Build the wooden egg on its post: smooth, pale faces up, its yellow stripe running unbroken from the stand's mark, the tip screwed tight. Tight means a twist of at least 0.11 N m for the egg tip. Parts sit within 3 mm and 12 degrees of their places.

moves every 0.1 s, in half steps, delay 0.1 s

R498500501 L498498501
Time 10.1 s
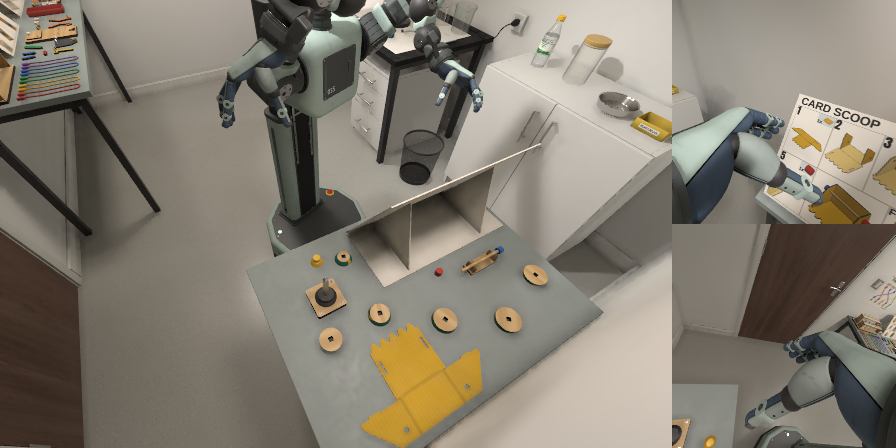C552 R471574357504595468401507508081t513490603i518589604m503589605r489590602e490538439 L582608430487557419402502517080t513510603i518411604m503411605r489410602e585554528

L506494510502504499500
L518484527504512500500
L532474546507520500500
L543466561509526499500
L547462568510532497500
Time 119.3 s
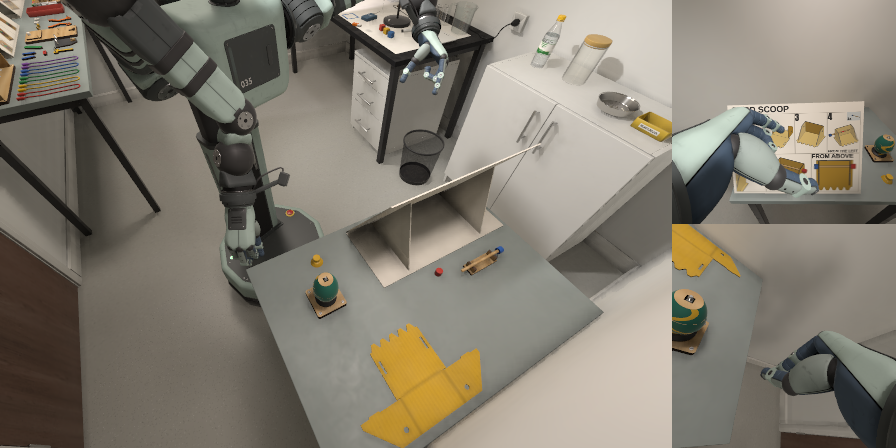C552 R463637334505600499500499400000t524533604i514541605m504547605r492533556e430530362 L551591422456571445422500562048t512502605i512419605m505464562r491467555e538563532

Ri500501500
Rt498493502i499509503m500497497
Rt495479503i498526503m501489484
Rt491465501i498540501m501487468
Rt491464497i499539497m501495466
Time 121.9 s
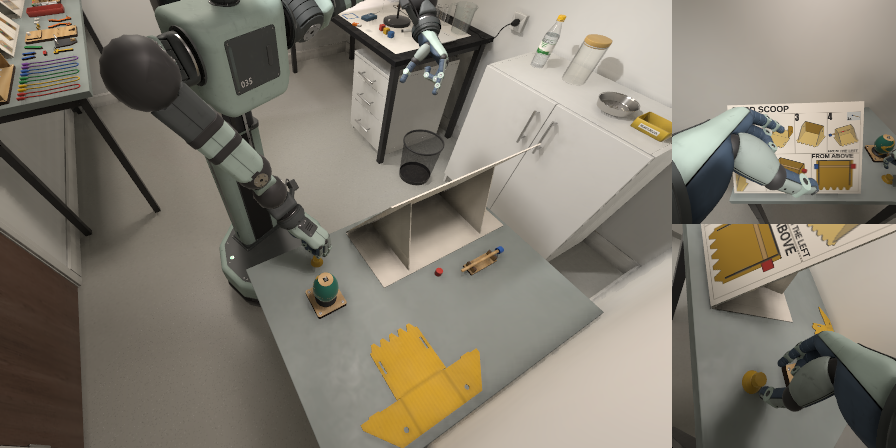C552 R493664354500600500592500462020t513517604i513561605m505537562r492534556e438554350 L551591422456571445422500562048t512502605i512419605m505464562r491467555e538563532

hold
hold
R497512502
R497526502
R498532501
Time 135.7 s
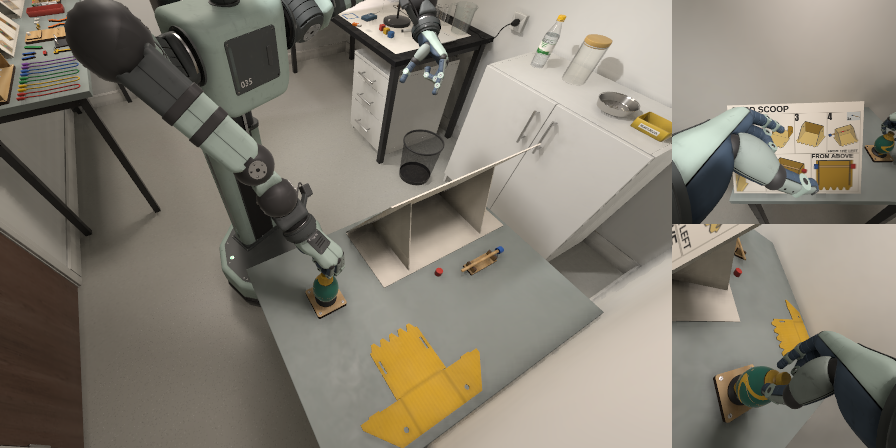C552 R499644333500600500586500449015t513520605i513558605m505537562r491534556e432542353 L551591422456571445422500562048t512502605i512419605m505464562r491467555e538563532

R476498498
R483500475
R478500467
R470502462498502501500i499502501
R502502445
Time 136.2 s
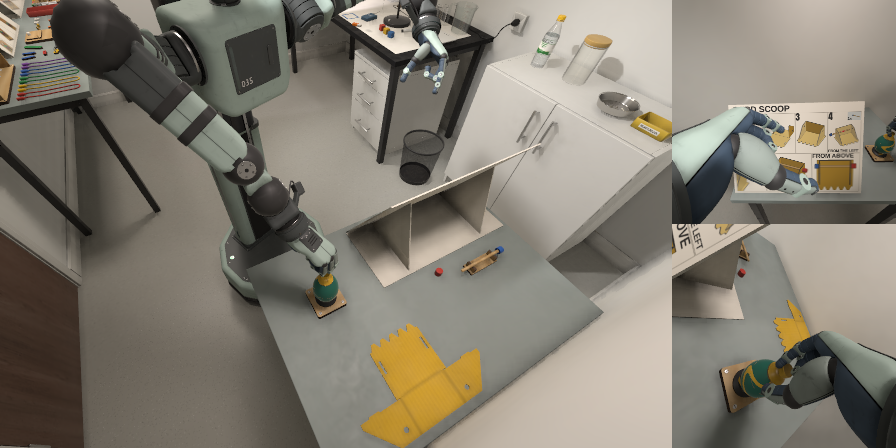C552 R496644332501600502587500451014t513520605i516557605m505537562r491534556e427542352 L552592423456571445422500562048t512502605i512419605m505464562r491467555e537563533

R539502433i496502501
R539502456i494503500e536522502
R526502513i498500500
R524496537i500499500
R527494542t505503500i501499500
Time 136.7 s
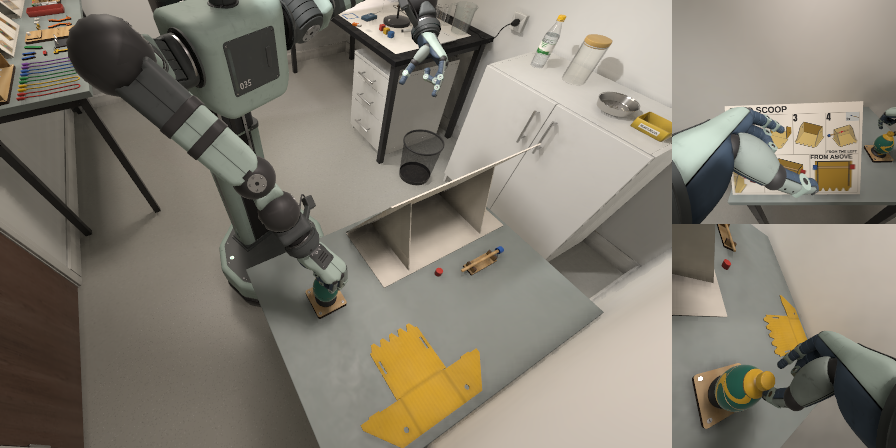C552 R502645325499600500586501448019t505516604i512559606m505537562r491534556e433545352 L551591420456571445422500563048t512502605i512419605m505464562r491467555e538563532

R494496552t510505500
R453496551t513511500
R444500515t504505499
R466498481t500501500
R473500467t498499500
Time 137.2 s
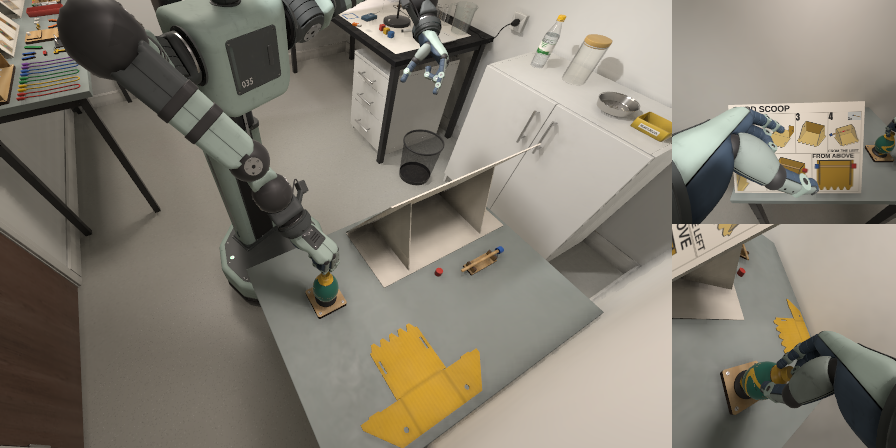C552 R496644333500600500586500449014t515521604i514558606m505537562r491534556e429542352 L551591422456571445422500562048t512502605i512419605m505464562r491467555e538563532

R471500463
R505502449i497500499
R542502433i495499499
R539504463
R525500515i499499500
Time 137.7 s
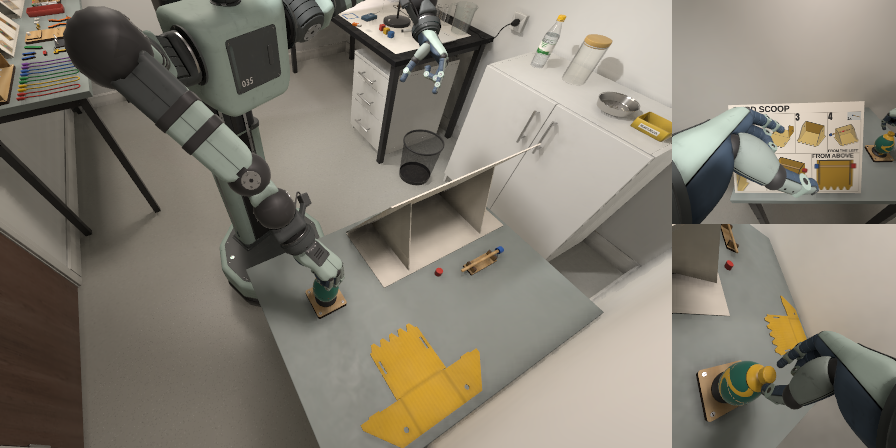C552 R501645323499600500586501449017t512518605i512559605m505537562r491534556e432546351 L551591421456571445422500563048t512502605i512419605m505464562r491467555e538563532

R525496539t501502500
R528494544499500498500
R494496552t510505500
R453496551t513511500
R444500515t504505500
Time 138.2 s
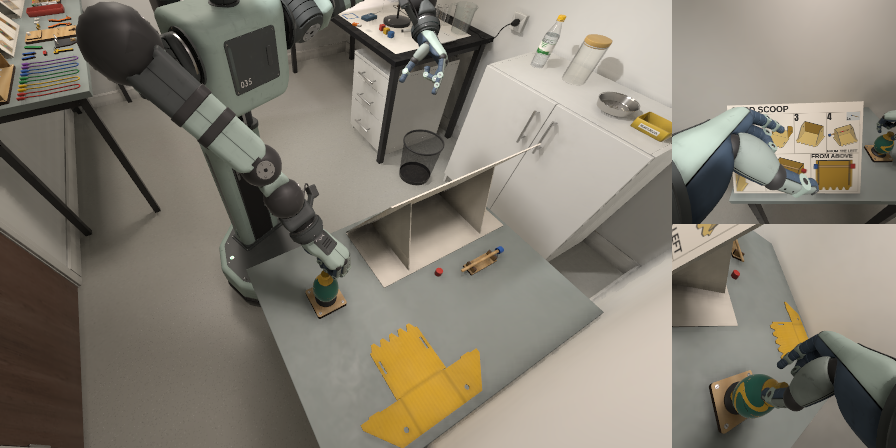C552 R500644334500600500586500449015t513520604i512559605m505537562r491534556e432543353 L552591422456571445422500562048t512502605i512419605m505464562r491467555e538563532

R467498480t500501500
R473500467t498499500
R471502463e475510485
R503502447t499499500
R539502435
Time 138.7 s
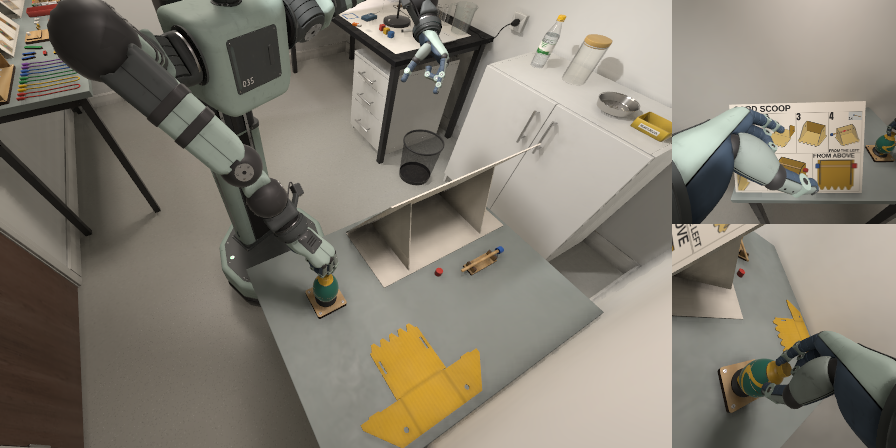C552 R497644329501600500587499450016t513521604i515562606m505537562r491534556e428544351 L552591423456571445422500562048t512502605i512419605m505464562r491467555e538563533

R541504471
R526500517
R525496539
R527494542t505502500
R493496551t510504501
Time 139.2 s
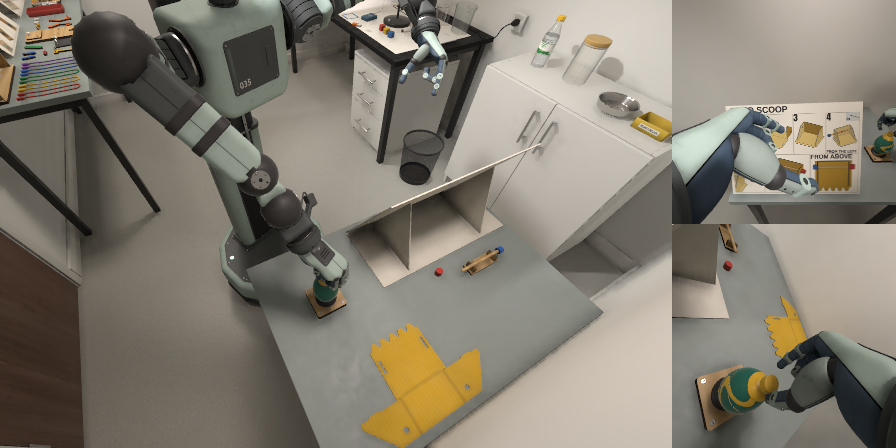C552 R503645328499600500586501449024t503512604i512559605m505537562r491534556e434545353 L551591421456571445422500563048t512502605i512419605m505464562r491467555e538563532

R452496549t513511500
R444500515t504505500
R468498482t500501500
R473500467t498499500
R468502465i499500500
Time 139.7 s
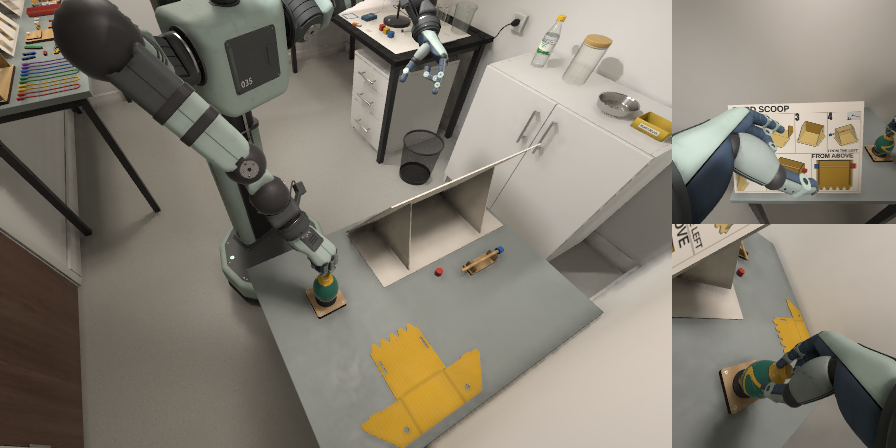C552 R496644332501600501587500450015t514521605i515559606m505537562r491534556e428543352 L552591422456571445422500562048t512502605i512419605m505464562r491467555e538563533

R486502460
R509502455
R516504472
R518500510i499496499
R512498521i500499500
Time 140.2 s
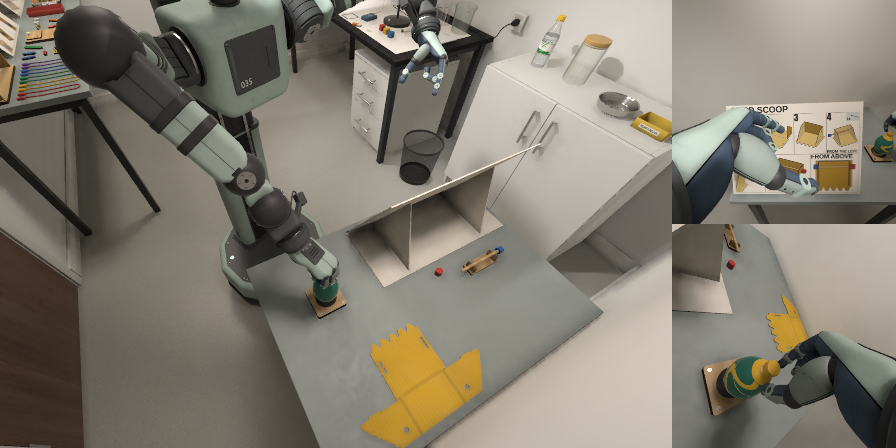C552 R498645327500600500586500449015t513520605i512559605m505537562r491534556e430544351 L551591420456571445422500563048t512502605i512419605m505464562r491467555e538563532

hold
hold
hold
R496500498
hold
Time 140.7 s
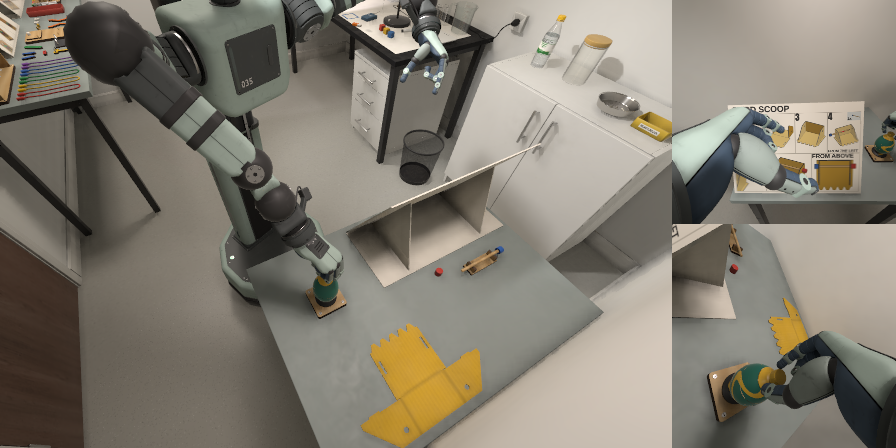C552 R499645329500600500586500449015t513520605i513559606m505537562r491534556e431544352 L551591422456571445422500562048t512502605i512419605m505464562r491467555e538563532

R500498507
R501498518
R494500525
R479500527
R474500511
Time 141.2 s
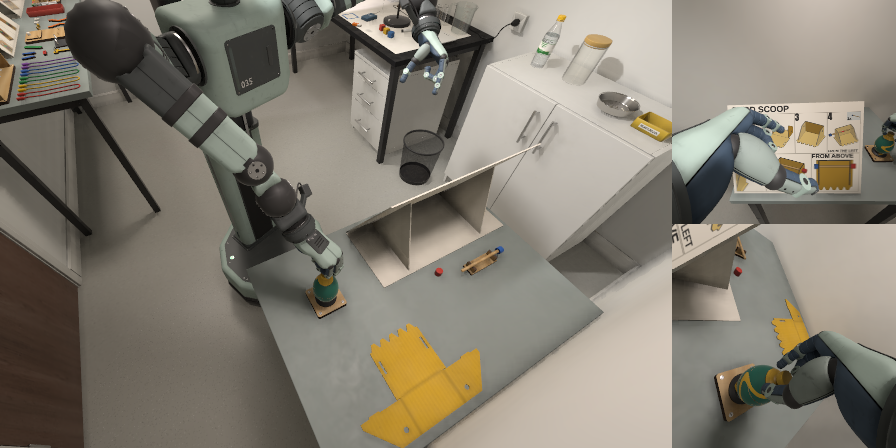C552 R498645333500600500586500449015t513520605i513559606m505537562r491534556e431542353 L551591422456571445422500562048t512502605i512419605m505464562r491467555e538563532

R481498483
R482500469e480512486
R469500463
R481500453
R523502433i496500499
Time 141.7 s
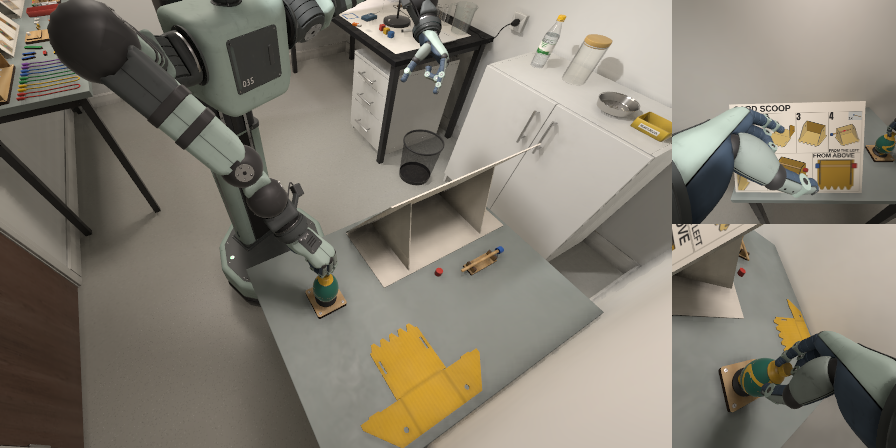C552 R496644331501600501587500451016t513520605i517560606m505537562r491534556e427544350 L552591423456571445422500562048t512502605i512419605m505464562r491467555e538563533

R541502439
R535502496i498498499
R523498531i500499500
R529494541
R511494547
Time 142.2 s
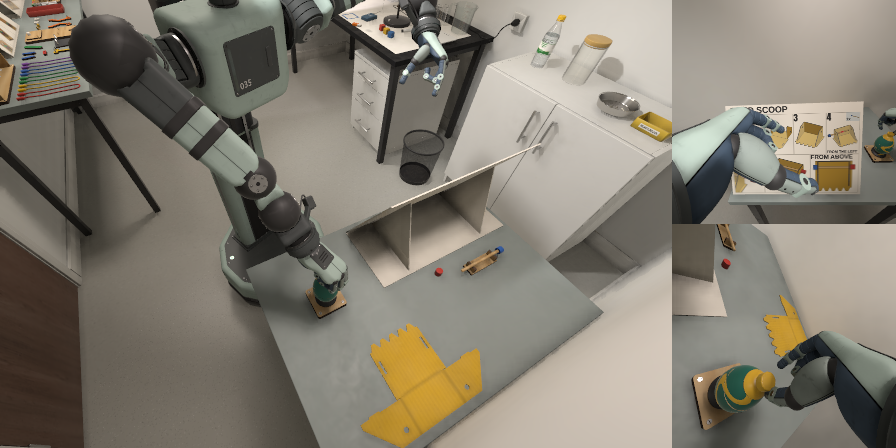C552 R502645326499600500586501448019t502517604i512559605m505537562r491534556e434546352 L551591421456571445422500563048t512502605i512419605m505464562r491467555e538563532

R468494556t512504501
R446496534t512509500
R459500497t503503500
R475500469t499501500
R467502464t498499500
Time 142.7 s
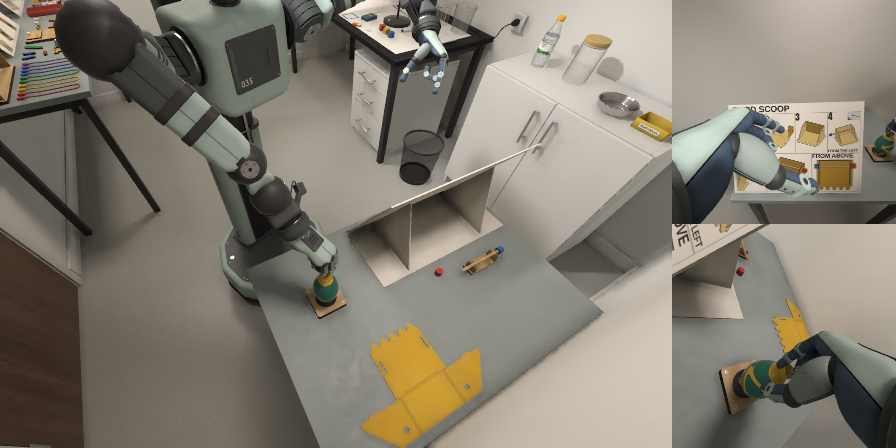C552 R497645332501600501587500450014t514521605i515558605m505537562r491534556e429543352 L552591423456571445422500562048t512502605i512419605m505464562r491467555e538563533

R481502453i499501500
R524502435i497499500
R541504448i496494499
R535500500
R523498531
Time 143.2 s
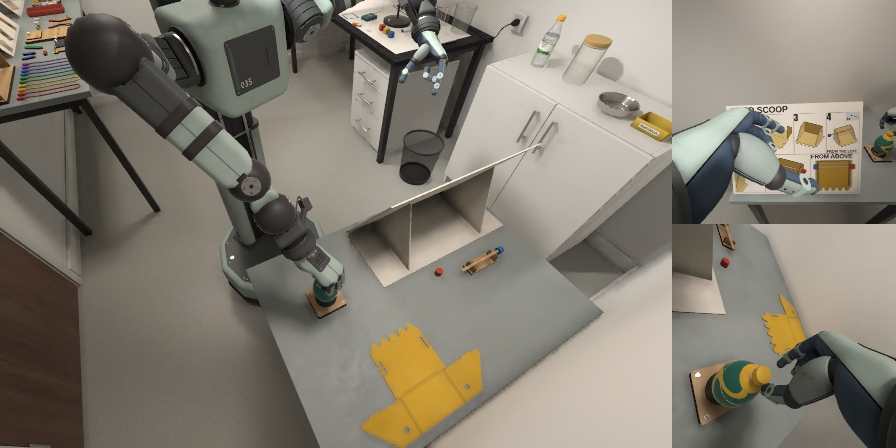C552 R501645323500600500586500449016t512520605i513559606m505537562r491534556e432546351 L551591420456571445422500563048t512502605i512419605m505464562r491467555e538563532

R530494538
R510496545t506501500e509498504
R467496554t513505501
R444496535t513510500
R459500497t503503500
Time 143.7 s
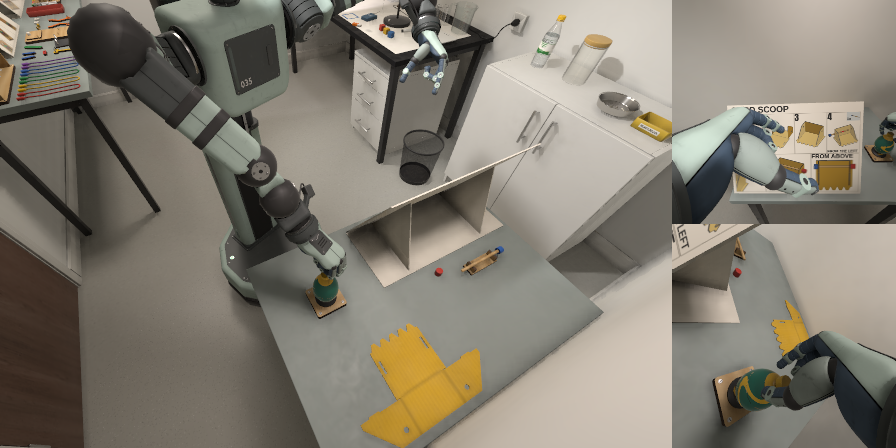C552 R498645333500600500586500449015t514520605i513558605m505537562r491534556e430543352 L552591422456571445422500562048t512502605i512419605m505464562r491467555e538563532

R474500471t499501500
R467500464t497499500i499500500
R483500452i499501500
R525502432i496499499
R540504442
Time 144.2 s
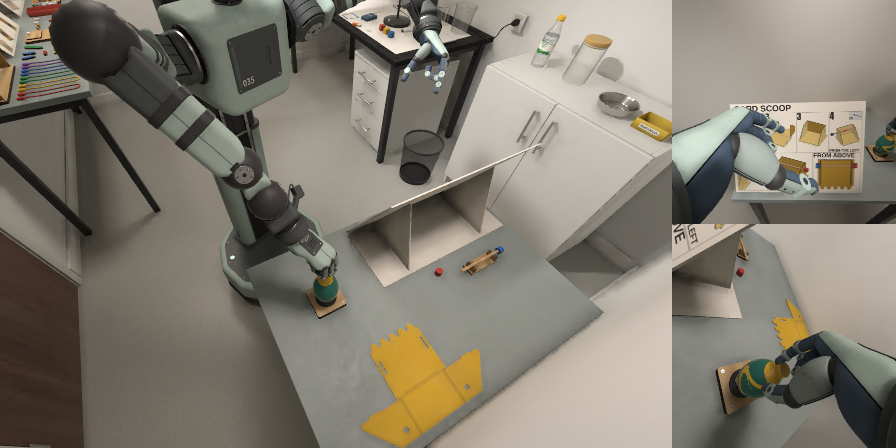C552 R498645325500600500586500449016t513520605i514560606m505537562r491534556e429545350 L552591423456571445422500562048t512502605i512419605m505464562r491467555e538563532

R534502499
R523496531
R529494541
R510494545t506500500
R467494554t513504500i501500500
